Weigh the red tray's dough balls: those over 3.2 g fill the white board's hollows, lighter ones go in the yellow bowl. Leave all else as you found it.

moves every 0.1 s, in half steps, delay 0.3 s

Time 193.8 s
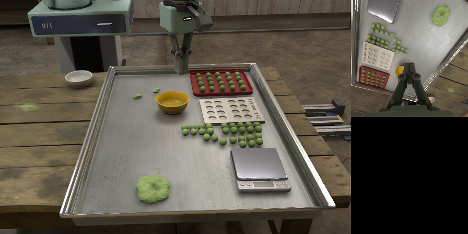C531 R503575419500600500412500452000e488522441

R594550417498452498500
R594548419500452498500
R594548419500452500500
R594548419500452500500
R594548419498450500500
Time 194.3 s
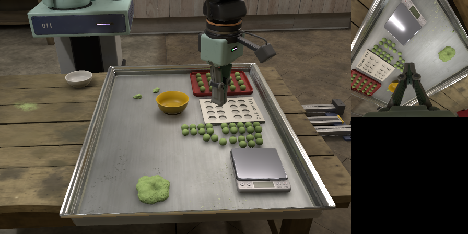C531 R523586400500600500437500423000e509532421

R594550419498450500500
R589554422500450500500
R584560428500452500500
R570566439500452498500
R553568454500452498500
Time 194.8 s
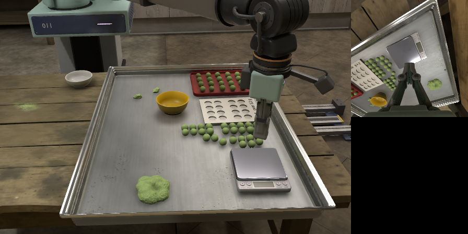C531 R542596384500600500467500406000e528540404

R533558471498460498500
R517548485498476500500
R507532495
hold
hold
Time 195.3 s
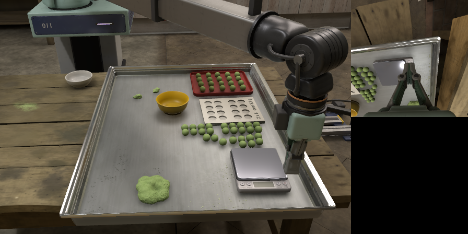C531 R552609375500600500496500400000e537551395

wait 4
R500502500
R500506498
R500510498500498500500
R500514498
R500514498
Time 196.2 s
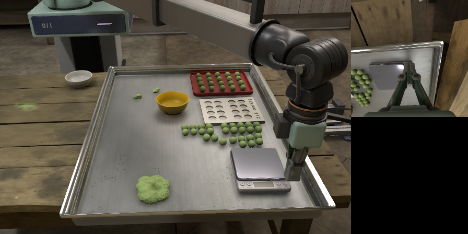C531 R553611375500600500497500400000e538553395

R500514498502498500500
R500512498
R500510500
R500510500
R500508500
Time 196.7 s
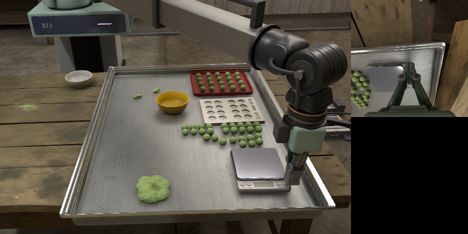C531 R553613375500600500498500400000e538556394

R500506500
R500504500
R500504500
R500502500
R500496500
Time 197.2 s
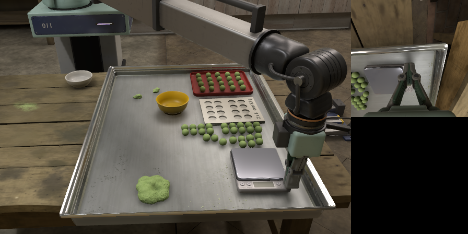C531 R553615374500600500499500400000e538557394

R500492500
R500488500
R500486500
R500484500
R500486500
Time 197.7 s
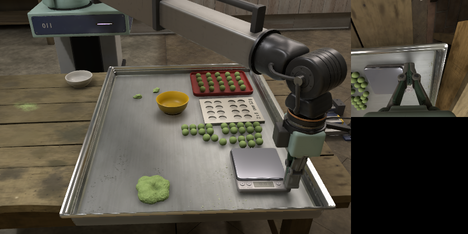C531 R553614374500600500499500400000e538556394

hold
hold
hold
R502484502498500500500
R500470512498498500522
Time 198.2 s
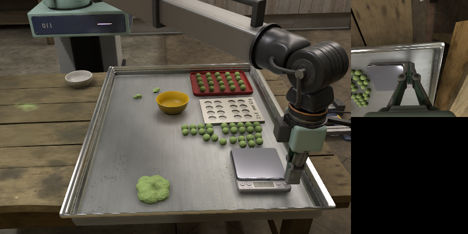C531 R553612374500600500499500400000e538554394

R500468549499492496500
R496476589499484494500
R496488623500480490500
R495494641500476490500
R494498649502476490500
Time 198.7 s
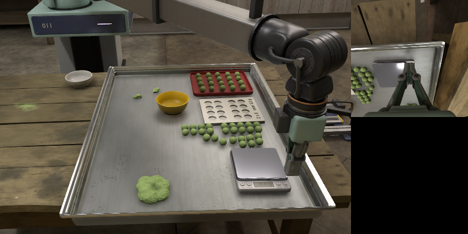C531 R553608378501600500501500400003e538551397

R494498651502476490500
R494500651502476488500
R496500652502474488500
R494500651504474489500
R494500651504474491500
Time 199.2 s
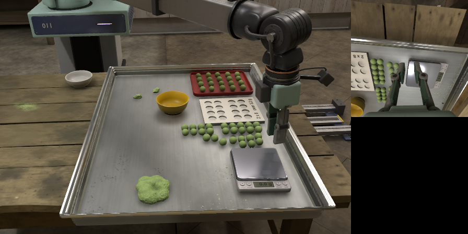C531 R552607407508600501517499401022e532550423

R494500651506476491500
R494500651506476491500
R494500651506476489500
R494500651504476489500
R494500649506476491500
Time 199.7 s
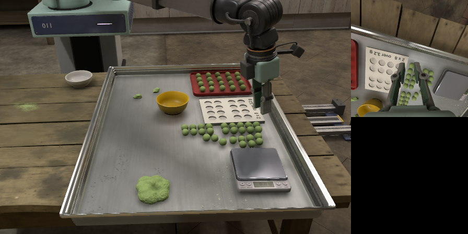C531 R551607437515599505534499406022e526550450

R494500649506474491500
R494500649506474491500
R494500651506474491500
R494502649508476491500
R495504645508476491500
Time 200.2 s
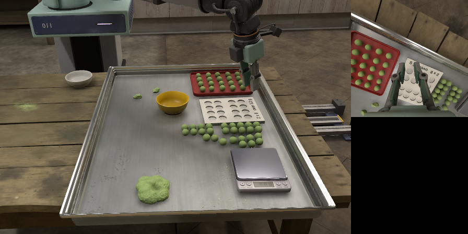C531 R550607468520597511549499413022e520551475

R495508631508476491500
R495514611508474491500
R496518579510474492500
R497522550509476494500
R499516526507484495500
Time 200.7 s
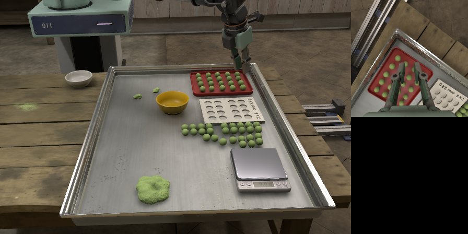C531 R549608499524595519565499424022e514553502

hold
hold
hold
hold
hold
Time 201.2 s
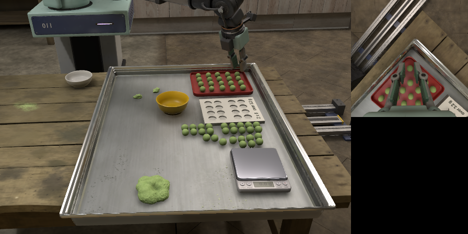C531 R549611505525593526573500431022e514556504

hold
R499508496
R497516493
R497522493
R498524498
R500518500500498500500
R500514500
hold
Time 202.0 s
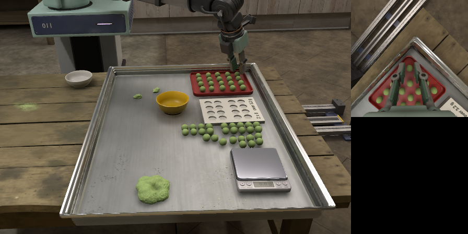C531 R548614504525593526573500431022e513559503

hold
hold
R500502500500500500493
hold
hold
R500500500
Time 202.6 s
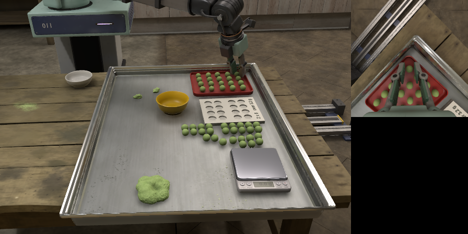C531 R548616504524593526573500432022e514560503

hold
hold
R500484500
R499466494
R498448467500492500500
R496444432500484500500
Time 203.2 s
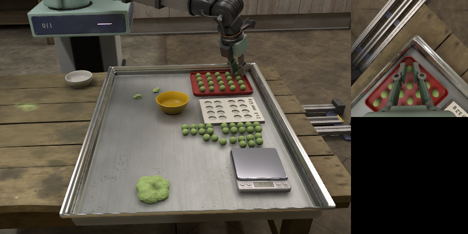C531 R548615504524593526573500432017e514560503

R494456395500476500500
R492472371500472500500
R491486358500472500500
R490496352500472500500
R490500352500472500500
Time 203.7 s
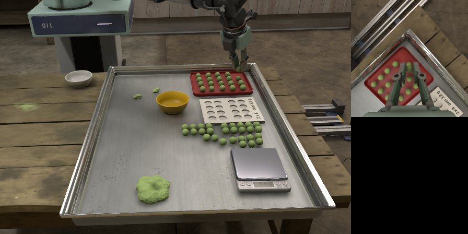C531 R547606490522593528580500440017e515552490

R490500350500470500500
R490500350500470500500
R490500350500472500500
R490500350500472500500
R490500352500472502500
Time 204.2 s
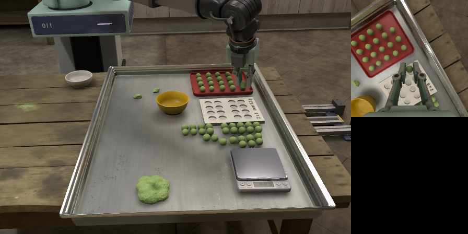C531 R545606461516593533591500458017e519552460

R490500350498472502500
R490500352498472500500
R490500350500472500500
R490500352500472500500
R490502352500472500500
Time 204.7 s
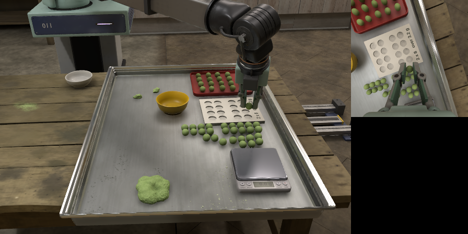C531 R543606433509593535597500474017e522552436

R491504356500470500500
R490512370500470500500
R493520391498472500500
R494526428
R497530459
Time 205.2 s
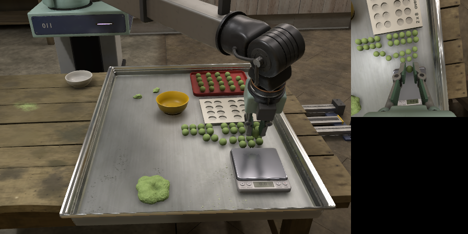C531 R541606401502593536600500496017e526553401

R499524484500496502500
R499516494500498502505
R500508498
hold
hold
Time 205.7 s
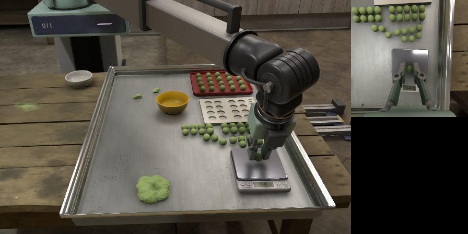C531 R540611392498593536600500505017e527557392

hold
hold
hold
R500500502500500498500
hold
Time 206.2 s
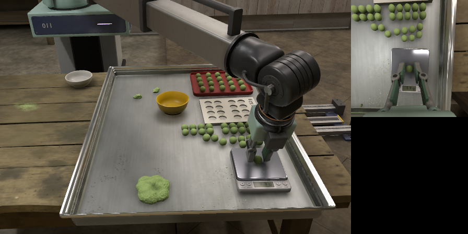C531 R540612392498593536600500505022e527557392

hold
hold
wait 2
R502500500500500500494
R502500500500500502500
hold
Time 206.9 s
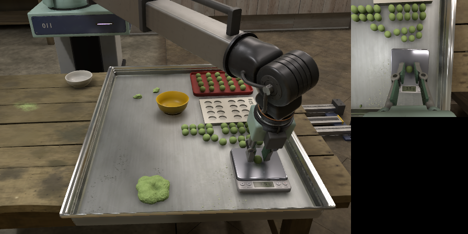C531 R540612392499593536600499505022e527558392

R500500500
hold
hold
hold
hold
R500488502
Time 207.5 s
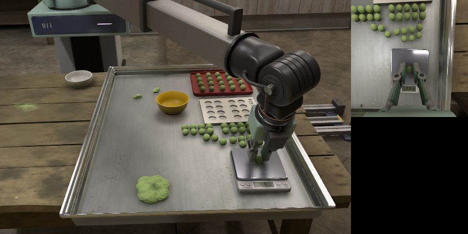C531 R540612392498593536600500505016e527558392

R496474509500504498500
R485466538500516498500
R471468572500528500500
R460478603500540500500
R454488620500544500500
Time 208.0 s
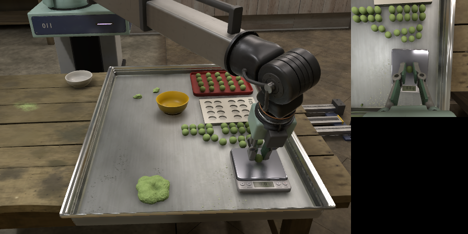C531 R540609393499593536600500504016e526555394

R451494627500546500500
R449498629502546500500
R449500629502546500500
R452504623502546500500
R456508610500546500500
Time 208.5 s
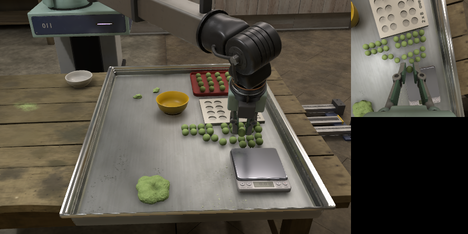C531 R532606414509593534597500477016e511552418

R464512591500546500500
R474516565500548500500
R485518540500544500500
R492514521500532500500
hold
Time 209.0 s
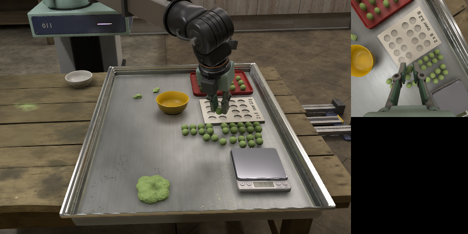C531 R523607436519593530585500447016e497553441

hold
hold
hold
hold
hold
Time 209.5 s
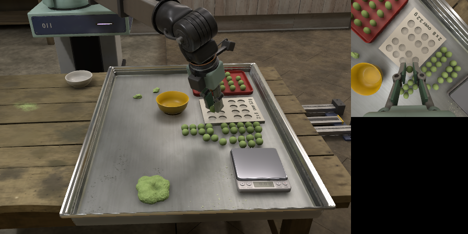C531 R522609440524593526574500433016e494555446

R500510500500502500500
R498520500
R498528500
R498528500
R500524502
R500518500
hold
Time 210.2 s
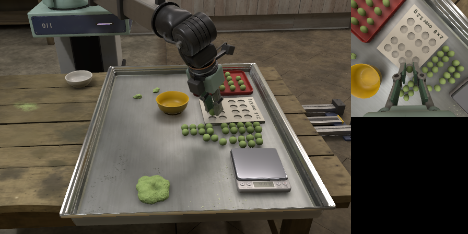C531 R522613440524593526574500432016e493558446

R500506500500500500506
R500502500
hold
hold
hold
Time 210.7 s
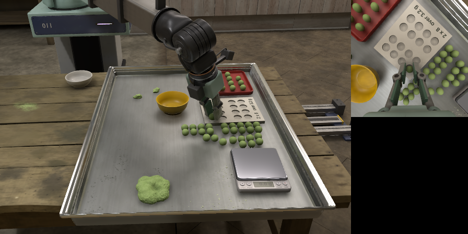C531 R522615440524593526574500432021e494560446

hold
R500484500
R503468507
R510456536
R522454573
R529466609
R536478628
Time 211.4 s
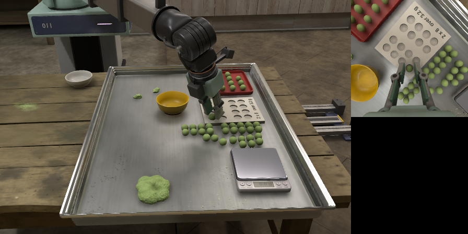C531 R522612441524593526574500432022e494557447

R538490639
R542496641
R542498643
R542500643
R540502643
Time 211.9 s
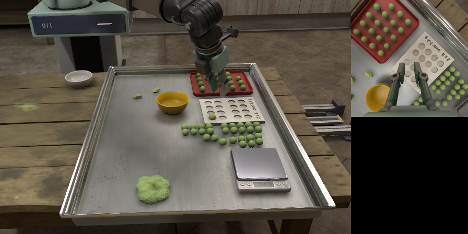C531 R528607463524593526574500432022e499553470

R540504639
R535508624
R530512605
R521518575
R514520549
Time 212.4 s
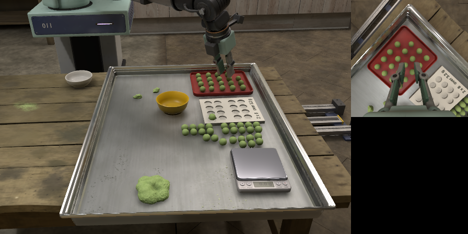C531 R537607492524594526574500432022e504553495

hold
R502508511
hold
R500502502500502500500
hold
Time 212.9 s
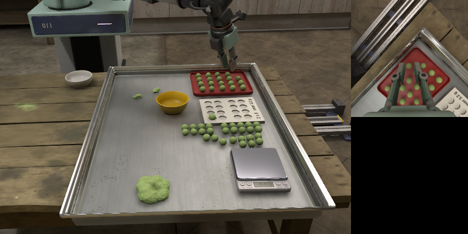C531 R540610504524593526574500432022e506556504

hold
hold
R500510500
R500518500
R500524500
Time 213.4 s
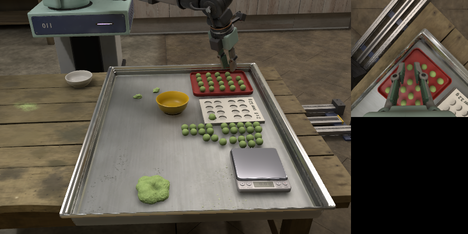C531 R540610504524593526573500432022e506556504

R500524500
R500518500
R500514500
hold
R500506500
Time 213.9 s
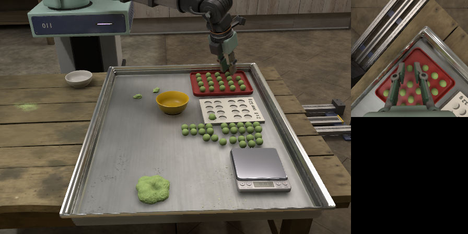C531 R540614505525593526573500432022e506559504

hold
R500502500500500500493
hold
hold
hold
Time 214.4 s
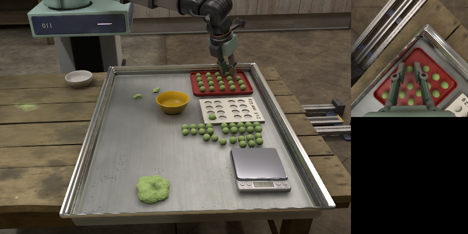C531 R540616505525593526573500432022e506560504

hold
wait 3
R500482500
R501466494502496500500
R500450465502488500500
R500446431500480500500
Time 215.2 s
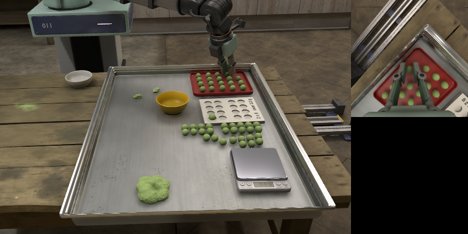C531 R540615505525593526573500432017e506560504

R500456394500474500500
R501474370500470500500
R501488356500468500500
R502496352500468500500
R502500352500468500500
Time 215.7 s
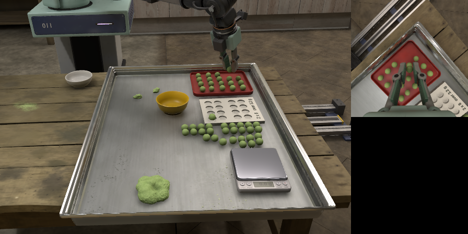C531 R540606491521593529581500442017e509552490

R500502352500468500500
R500502350500468500500
R500500350500470500500
R500500350500470500500
R502500352500468500500
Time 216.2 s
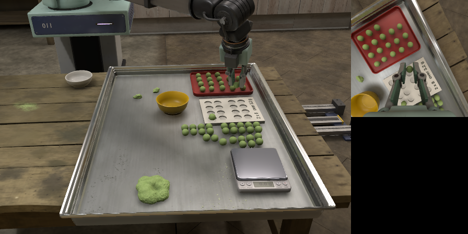C531 R541606461514593534592500461017e515552460

R500502350500468500500
R502502352500468500500
R500502350498470500500
R500500352498468500500
R500502352498468500500
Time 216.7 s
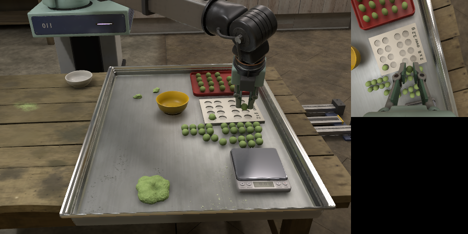C531 R541606430507593536598500482017e521553429

R501504356500468500500
R501512370500470500500
R501520392500470500500
R501528427
R499530459498488500500
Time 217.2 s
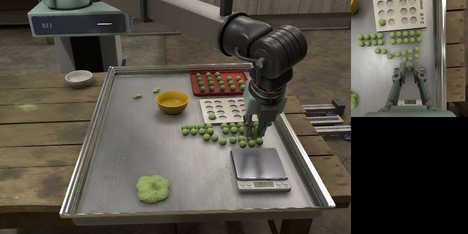C531 R541607401499593537600500504017e527553401

R499524484
R499516496498498500505
R500508498
hold
hold
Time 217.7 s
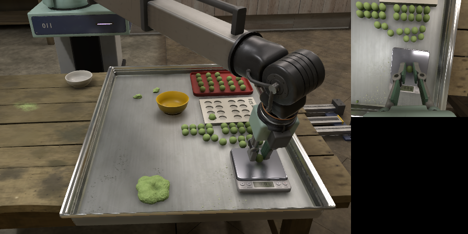C531 R541611392496593536599499514017e529557392

hold
hold
hold
R498500500500500502500
hold
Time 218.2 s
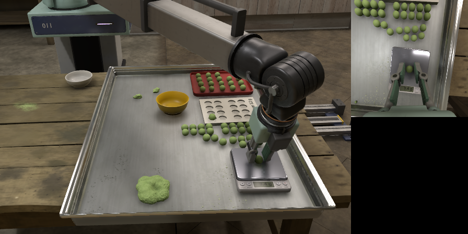C531 R541612392495593536599499514022e529558392

hold
hold
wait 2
R500500500500502500493
hold
hold
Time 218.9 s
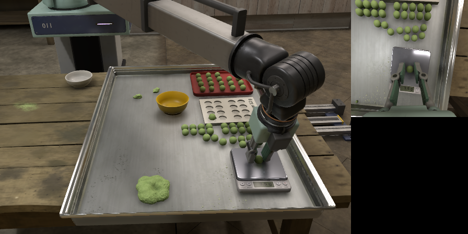C531 R540612392495593535599500514022e529558392

hold
hold
hold
R500488502
R499478506500502498500
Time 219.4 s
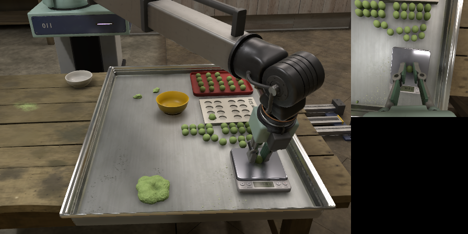C531 R540612392495593535599500513017e529558392

R493468527500512498500
R487466552500526500500
R480474580500538500500
R476482601502542500500
R472490611502544500500
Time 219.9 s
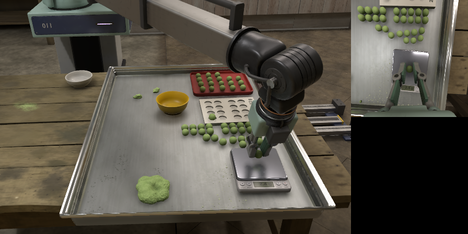C531 R539608395497593536600500508017e527554395

R471494617502544500500
R471498617500546500500
R471500617500546500500
R472502611500544500500
R473504605500544500500
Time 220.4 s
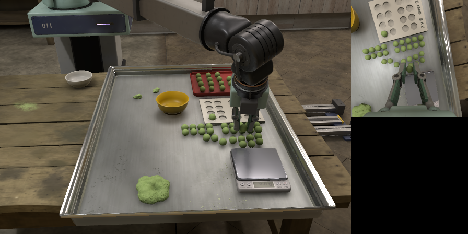C531 R535606414507593536598500481017e518552412

R478508590502544500500
R481512574502544500500
R487516549502544500500
R492516531500542500500
R498512514500530500500
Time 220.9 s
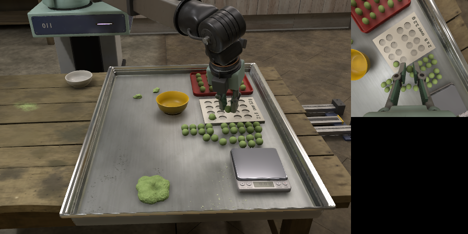C531 R530606435518593532587500451017e506552436

hold
hold
R498502500500502500500
hold
hold
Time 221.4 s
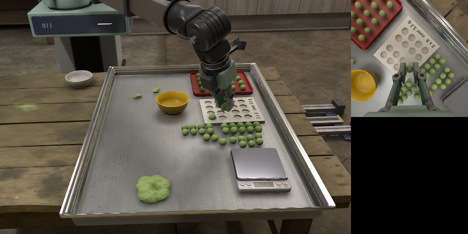C531 R529609441524593527574500433017e500555445

R500500500
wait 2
R500510500
R500520502498500500500
R500528502
R500528502
R500524500
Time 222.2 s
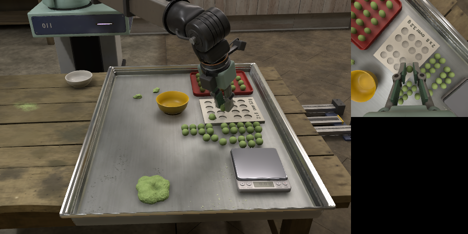C531 R528609441524593527574500433017e500555445

R500518500
hold
R500506500500500500505
hold
hold
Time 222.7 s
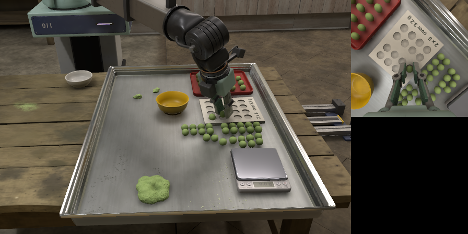C531 R528614441524593526574500433017e500559446

hold
hold
hold
hold
R498484500
